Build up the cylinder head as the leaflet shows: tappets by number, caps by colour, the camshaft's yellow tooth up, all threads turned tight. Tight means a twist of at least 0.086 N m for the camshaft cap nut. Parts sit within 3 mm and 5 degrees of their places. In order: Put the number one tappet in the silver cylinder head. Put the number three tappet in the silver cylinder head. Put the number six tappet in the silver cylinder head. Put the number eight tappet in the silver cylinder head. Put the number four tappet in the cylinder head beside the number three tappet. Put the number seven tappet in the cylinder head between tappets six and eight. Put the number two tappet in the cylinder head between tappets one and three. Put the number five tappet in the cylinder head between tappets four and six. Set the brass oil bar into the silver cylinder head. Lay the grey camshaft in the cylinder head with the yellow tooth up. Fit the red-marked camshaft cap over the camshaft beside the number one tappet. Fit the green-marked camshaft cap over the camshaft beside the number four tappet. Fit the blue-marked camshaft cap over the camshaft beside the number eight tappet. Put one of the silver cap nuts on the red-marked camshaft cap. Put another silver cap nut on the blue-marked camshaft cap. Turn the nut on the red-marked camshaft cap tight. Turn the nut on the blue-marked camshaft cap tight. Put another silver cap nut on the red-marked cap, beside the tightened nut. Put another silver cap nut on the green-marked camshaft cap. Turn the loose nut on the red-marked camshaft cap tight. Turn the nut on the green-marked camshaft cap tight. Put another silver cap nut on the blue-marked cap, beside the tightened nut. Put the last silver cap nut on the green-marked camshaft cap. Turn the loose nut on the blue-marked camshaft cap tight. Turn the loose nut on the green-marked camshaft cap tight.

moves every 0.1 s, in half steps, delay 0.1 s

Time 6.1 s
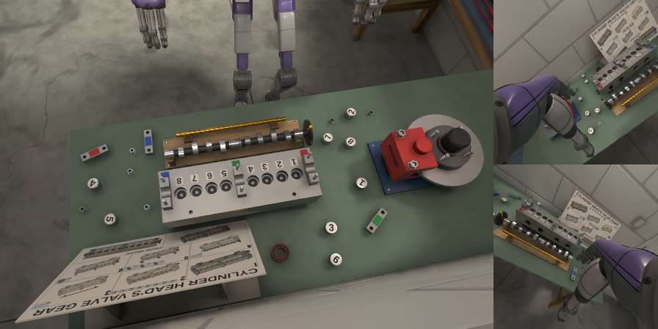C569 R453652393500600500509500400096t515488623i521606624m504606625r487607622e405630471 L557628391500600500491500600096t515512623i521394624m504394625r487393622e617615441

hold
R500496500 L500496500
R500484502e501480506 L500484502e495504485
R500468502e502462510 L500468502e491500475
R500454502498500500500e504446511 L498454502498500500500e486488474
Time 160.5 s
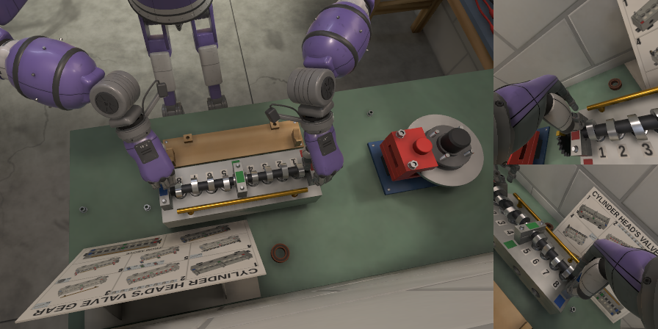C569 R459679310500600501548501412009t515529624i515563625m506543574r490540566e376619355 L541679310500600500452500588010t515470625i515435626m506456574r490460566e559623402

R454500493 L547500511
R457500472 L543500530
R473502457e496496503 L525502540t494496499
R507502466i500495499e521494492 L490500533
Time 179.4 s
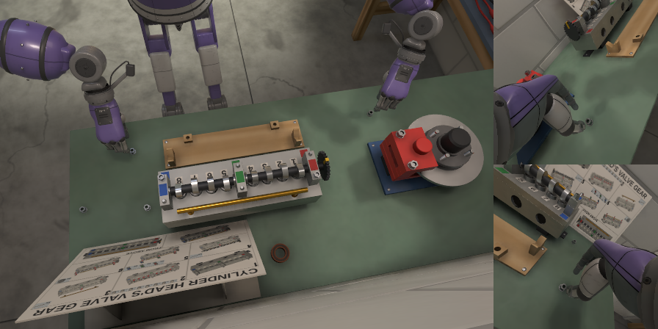C569 R424702339500600500520500402015t515526624i515568626m507544574r490540566e348627371 L598702375500600500532500595015t515474624i515432626m506457574r490460566e573626454

R498558502500518500500e525532483 L500550498502462500500
R500546500500518500500 L501542496500462500500
R500530500 L502532500500462498500
R500518500 L500524500500464498500
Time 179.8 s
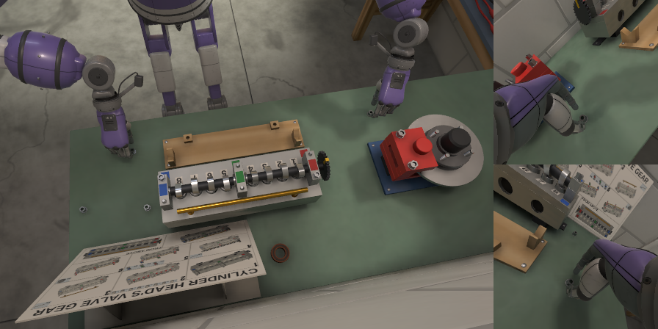C569 R424712339500600500509500400015t515526624i515568626m507544574r490540566e352633368 L598711374499600501509499600015t515474624i515432626m506457574r490460566e573627455

R500508500 L498514498500478500500
R500504500500502500500 L498510498
L500506500
hold
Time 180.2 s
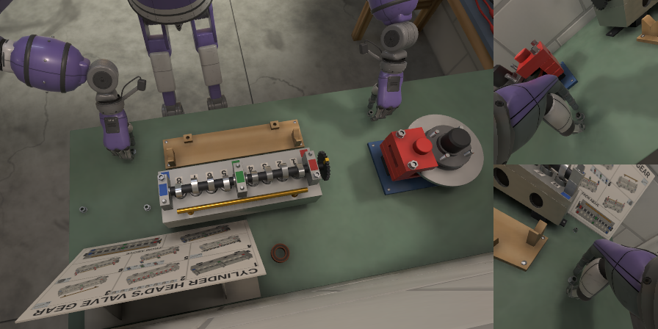C569 R423715339500600500507500400015t515526624i515568626m507544574r490540566e353634368 L598715374500600501492499600015t515474624i515432626m506457574r490460566e573627455

hold
Rt500502500i500496500 Lt500496500i500504500
Rt500505500i500494500 Lt500494500i500506500
Ri500494500 Lt500494500i500507500
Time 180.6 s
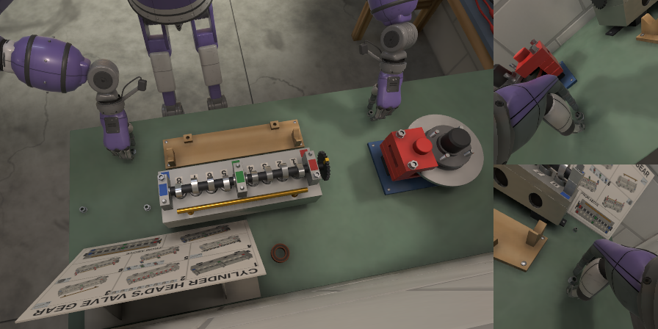C569 R424715339500600500506500400013t515527624i515566626m507544574r490540566e353635368 L598715375500600501492499600012t515472625i515434626m506457574r490460566e573627455

Rt500504500i501494500 Lt500495500i500507500
Rt500503500i501494500 Lt500495500i501507500
Rt500503500i501494500 Lt500495500i501507500
Rt500504500i500494500 Lt501498499i501504499
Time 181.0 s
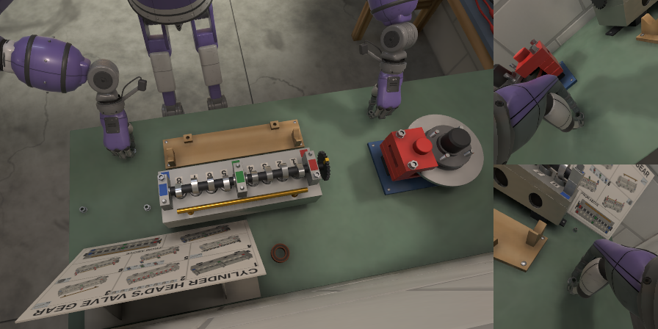C569 R424715339500600500506500400004t515532624i516559626m507544574r490540566e353635368 L598715375500600501492499600003t515467625i516441627m506457574r490460566e573627455

Rt500501500i500497499 Lt501494498i501508497m500500499r500500499
Rt501505498i501493497m500500499r500500499 Lt501489496i502511495m500500497r500500497
Rt501510497i502490496m500500497r500500497 Lt501487496i502511496
Rt501512496i502489496 Lt501487496i502512496m500500497r500500497
